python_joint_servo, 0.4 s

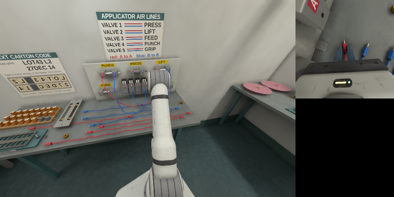R joints 26 43 83 -36 44 80, 634 -379 18, 6 -49 -87, -99 -14 1, 15. Torso joints 375. Base. Head -29 37. Camera 0 108 601, 70 -39 -60, -49 -87 0
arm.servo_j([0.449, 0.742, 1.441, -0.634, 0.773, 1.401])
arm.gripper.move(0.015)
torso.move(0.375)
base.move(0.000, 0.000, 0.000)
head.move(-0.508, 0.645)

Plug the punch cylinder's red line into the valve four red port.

arm.servo_j([0.460, 0.589, 1.565, -0.601, 0.757, 1.307])
arm.gripper.move(0.000)
